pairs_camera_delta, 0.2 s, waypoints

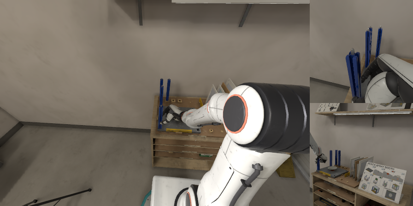R 55 114 833, -58 53 62, 11 -70 70, 27, tips 21 33 177, 22 100 178, 9 62 105, -14 57 94, -30 56 84. Base. Camera 821, 0 -72 -70

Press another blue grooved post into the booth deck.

position x=+20 y=-8 z=-1 rotation rx=-0.2 ry=+0.0 rz=-0.1 grip=-1 thumb thumb_x=+0 thumb_y=+0 thumb_z=+0 index index_x=+0 index_y=+0 index_z=+0 middle middle_x=+0 middle_y=+0 middle_z=+0 little little_x=+0 little_y=-1 little_z=+1
